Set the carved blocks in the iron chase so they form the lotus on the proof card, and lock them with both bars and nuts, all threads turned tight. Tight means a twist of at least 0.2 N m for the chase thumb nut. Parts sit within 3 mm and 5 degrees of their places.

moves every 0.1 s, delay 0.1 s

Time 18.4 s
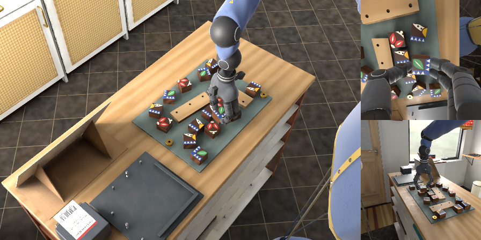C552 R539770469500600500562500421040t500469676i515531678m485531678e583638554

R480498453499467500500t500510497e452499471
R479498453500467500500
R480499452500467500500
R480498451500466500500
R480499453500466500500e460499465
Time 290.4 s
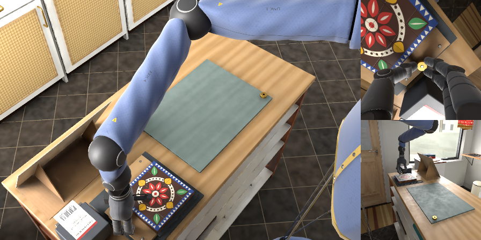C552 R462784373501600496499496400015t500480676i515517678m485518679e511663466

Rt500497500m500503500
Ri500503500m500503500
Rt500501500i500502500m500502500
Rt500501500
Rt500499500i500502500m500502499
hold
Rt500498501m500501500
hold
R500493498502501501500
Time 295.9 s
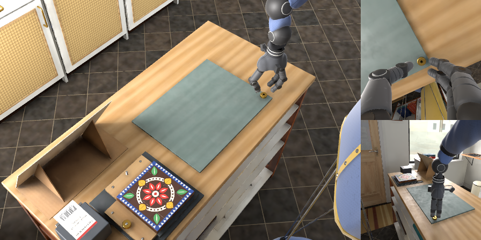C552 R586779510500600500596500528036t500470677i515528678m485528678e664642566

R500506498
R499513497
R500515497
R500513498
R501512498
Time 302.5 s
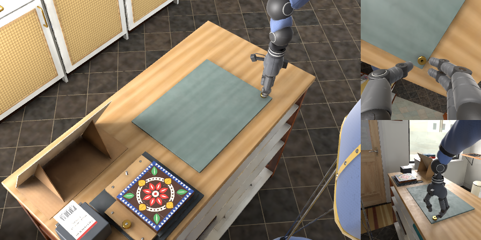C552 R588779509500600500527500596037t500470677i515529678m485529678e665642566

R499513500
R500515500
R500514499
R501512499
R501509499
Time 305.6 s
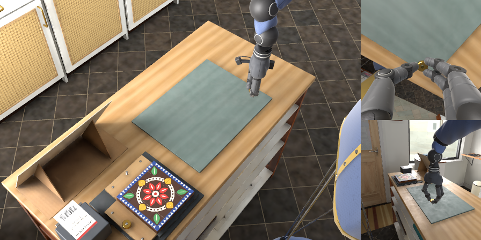C552 R569771498500600500515500599011t500483675i515517677m485516677e643642567

R453499462500490500500t500518492i500484494m500484494e429503491
R454499464500490500500t500521490i500482493m500482493e434504487
R453497464500490500500t500520491i500483493m500483493e437503484
R451498464500490501500t500517493i500486494m500486494e438502481
R451499464500490501500t500518492i500484494m500485494e441502479
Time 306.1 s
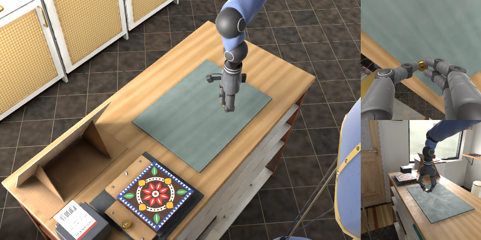C552 R546771481501600500498500600011t500483675i515517677m485516677e602643561

R452498464499490500500t500517492i500485494e444502477
R453497464500490500500i500486494m500486494e448501475
R453498464500490501500e451502472
R452497464500490501500t500518492i500484494m500485494e452500471
R454500464500490501500t500521490i500482492m500482492e455504470
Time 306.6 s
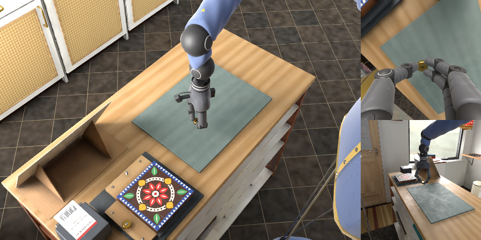C552 R519770462500600500479500598012t500483675i515517677m485516677e570644546

R452498464500490501500t500520491i500483493m500483493e457503468
R451496465500490501500t500518492i500485494m500485494e459500466
R453499465500490500500e461501464
R454500464500490501500t500521490i500482493m500482493e462502463
R453498464500490501500t500524488i500480491m500480491
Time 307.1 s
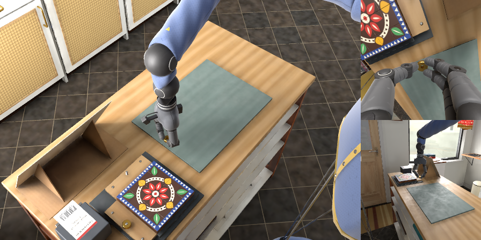C552 R490771441501600500459501591011t500483675i515517677m485516677e545644527

R453499465500490501500t500525488i500479491m500479491
R452496465500491501500
R458499467500491501500
R464499472500492501500
R473500479500494501500
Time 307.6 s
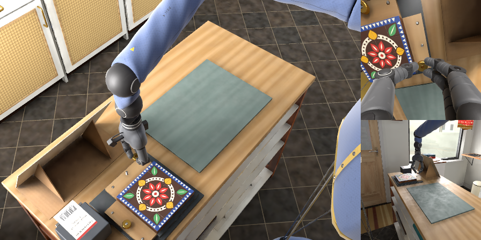C552 R466771423501600500444501583011t500483675i515517677m485516677e526644505

R484500487500497501500
R494500494
R499499498t500520491i500483493m500483493
R501499499500500501500t500516493i500486494m500486494
hold
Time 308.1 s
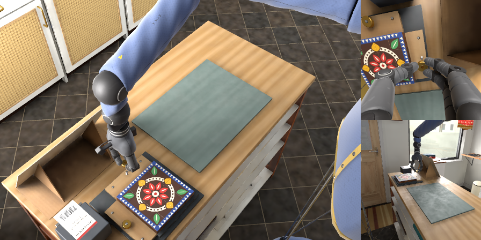C552 R459771419500600500440501580011t500483675i515517677m485516677e521644497

hold
hold
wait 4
R500500498
R499503498
R499504498
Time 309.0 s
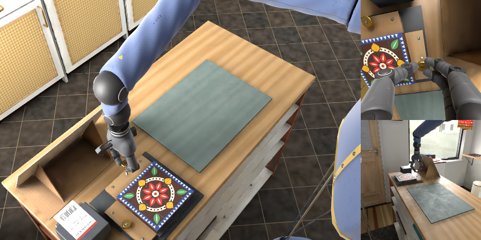C552 R459772418500600500440500580012t500483675i515517677m485516677e521645497

R499504498
R500504498
R501504499
R501504499
R501504499
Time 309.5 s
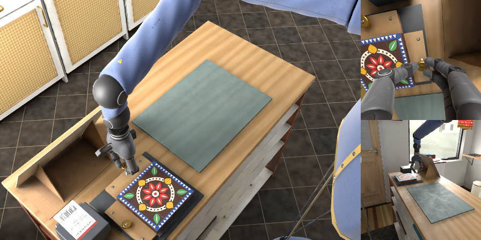C552 R459775418500600500440500580012t500483675i515517677m485516677e521647496

R501504499
R501504499
R501505499
R501505499
R501505498
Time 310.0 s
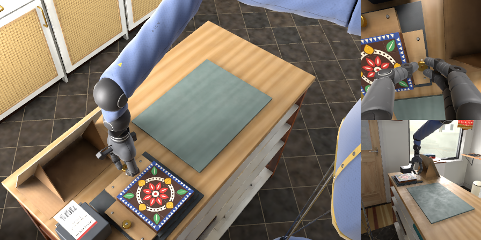C552 R459778418500600500440500580012t500483675i515517677m485516677e521648495

R501504498
R500503499
R500502499
R501501499
R501501499
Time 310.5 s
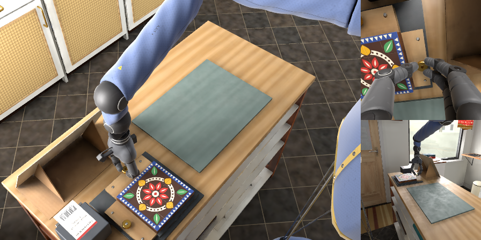C552 R459781418500600500440500580012t500483675i515517677m485516677e521650495

hold
R500501499
R500502499
R501503498
R501503498
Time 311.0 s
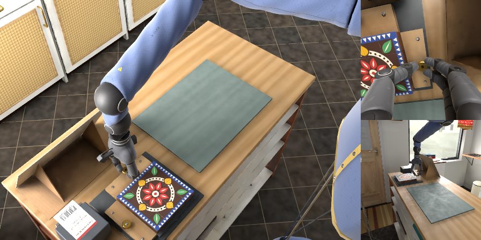C552 R459782418500600500440500580012t500483675i515517677m485516677e521651495

R501502499500501500500
R500501499500513500500
R500500498500528500500
R500500498500535500500t500518492i500484494m500485494
R499499499501536500500t500521490i500482492m500483493
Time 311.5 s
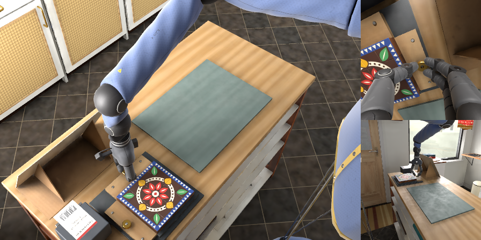C552 R459783418500600499464501593012t500482675i515517677m485516677e521654495

R499499499501536500500t500524488i500480491m500481492
R501498499500494500500t500526487i500480491m500480491
hold
hold
hold
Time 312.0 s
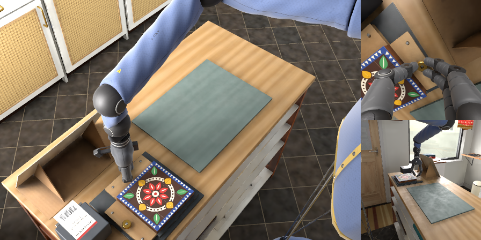C552 R458784418500600500478500598011t500482675i515516676m485516677e522657495

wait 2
R500498499500511500500
R500498499500522500500
R500498499500526500500
R500498499500525500500
R500498499500516501500
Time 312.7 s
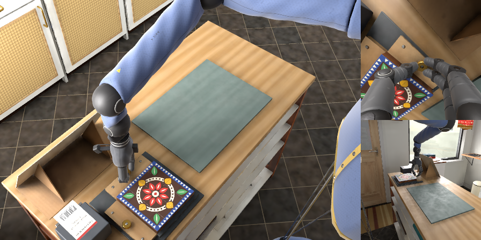C552 R458784418501600500503500600011t500482675i515516676m485516677e523660495

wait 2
Rt500520491i500485494m500485494
Rt500507497i500495498m500495498
Rt500499500i500501500m500501500
Rt500498500i500502500m500502500
Rt500497500i500503500m500503500
Rt500497500i500503500m500503500
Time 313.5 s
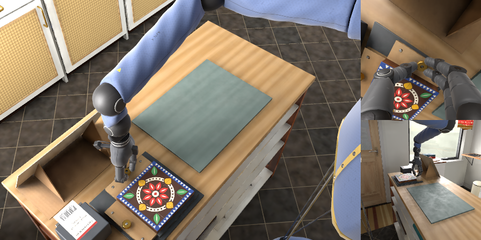C552 R458784418500600500517500599016t500480676i515518677m485518677e523661496

hold
Ri500501500
R501499499t500498500i500502500m500503500
R503499502503500501500t500497500i500503500m500504500e497494497
R502499506506500503500i500504501e494486494
R492498509508500505500t500498501m500503501e490481488
R483497512508500505500i500502501e490485486
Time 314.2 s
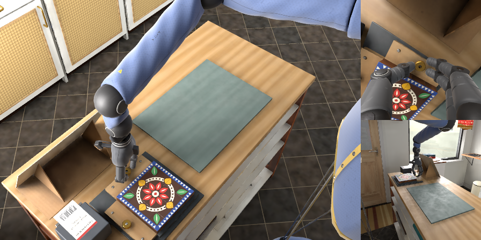C552 R458784419498600504517497598027t500474676i515523677m485524677e522658495

R488498519t500502500e498492498
R499499524
R515499519
R527499508
R530499495
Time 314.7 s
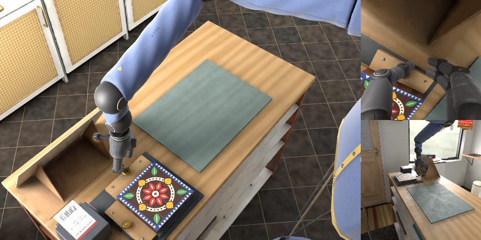C552 R456783430493599510518491598029t500474677i515525678m485525678e523653497

R526500483t500496501
R513500475
R500500473t500494501
R487499482t500495501
R478499493
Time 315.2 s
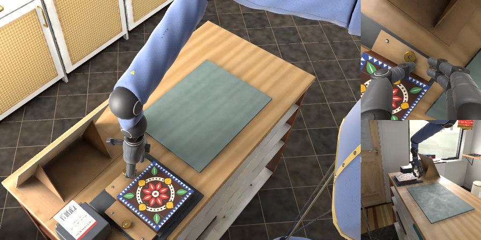C552 R465783423493599511517491598028t500474676i515525678m485525678e522654497

R473498502
R474498508
R485498517t500505499
R499498522t500505499
R515498518
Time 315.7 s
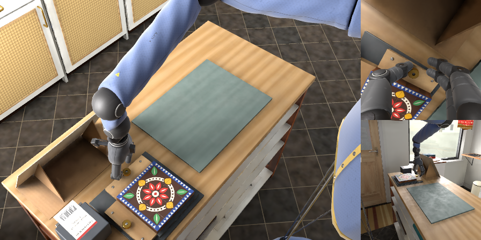C552 R454784425494599511517491598033t500470677i515525678m485525678e520654493

R526498508
R530499495t500501500
R525500483
R512501476t500496501
R499500474t500495501
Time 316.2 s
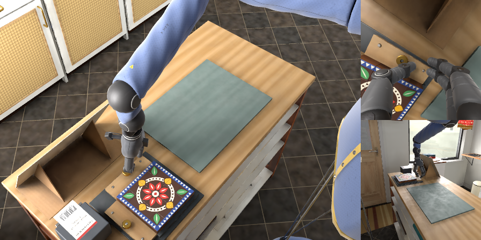C552 R464783428493599510518491598026t500477676i515525678m485525678e525653500

R487499482
R478499492t500496501
R472498502
R473499509
R484499517t500505499
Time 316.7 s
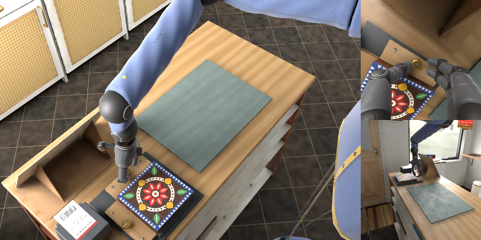C552 R459783421494599510517491598034t500468678i515525678m485525678e520654492

R499498522t500505499
R515497518
R527498508
R530499495
R525500484t500497501
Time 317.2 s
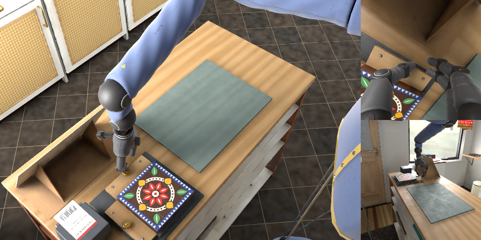C552 R459783431493599510518491598026t500476676i515525678m485525678e524653500

R512500476t500495501
R499500473t500495501e488501480
R486499482t500497501
R478499493t500497501
R474499503
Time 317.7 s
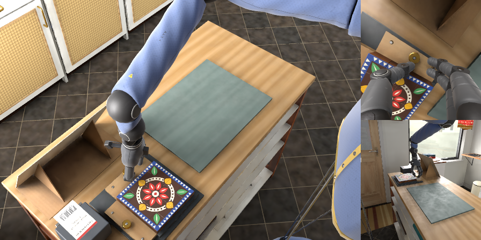C552 R463783421493599511517491598030t500472677i515525678m485525678e521654495

R474499509t500503499
R484499518t500505499
R499499523t500505499
R515498518
R527498508t500501500
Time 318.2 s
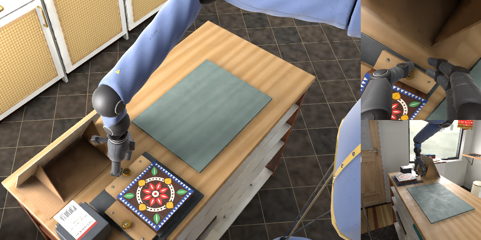C552 R454784428494599510517491598030t500472677i515525678m485525678e521653495

R530499495
R525500484t500497501
R512500476t500495501
R499500474
R487500482
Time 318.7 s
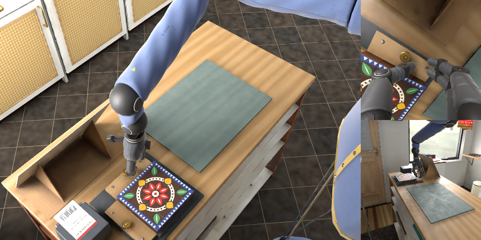C552 R465783425493599510517491598028t500475676i515525678m485525678e524654499

R478499493
R473498502
R473499509
R484499518t500505499
R498498523t500505499
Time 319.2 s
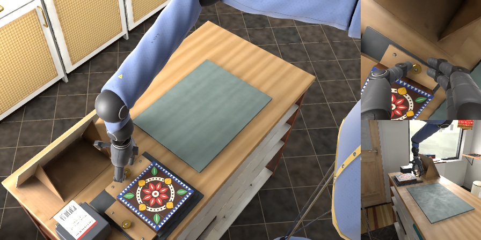C552 R455784422494599510517491598034t500469678i515525678m485525678e520654492

R515498518
R527498508
R530499495
R524500484t500497501
R512500476t500496501
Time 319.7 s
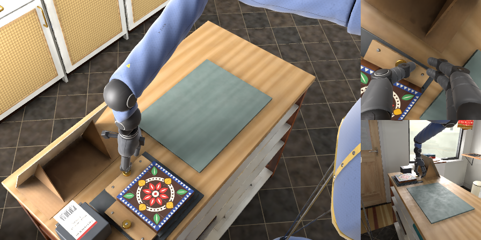C552 R461783430493599510518491598027t500476676i515525678m485525678e525653501

R499500474t500495501
R486499483t500497501
R478499493t500497501
R473498501
R472499507
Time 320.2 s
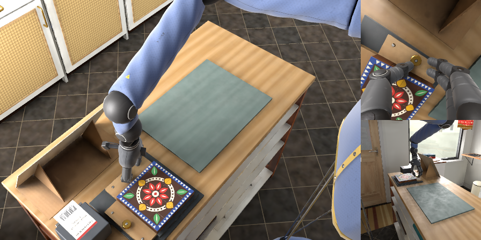C552 R461783421494599510517491598034t500469678i515525678m485525678e521655494

R483499517t500505499
R499498524t500504499
R516498521t500503499
R528498512t500501500
R532499497e506499511
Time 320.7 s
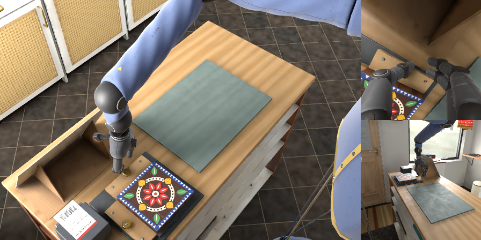C552 R456783430493599510518491598029t500474676i515525678m485525678e523654498

R526499483
R511499472
R497500469t500499500
R485501478497500498500
R479501492494500496500
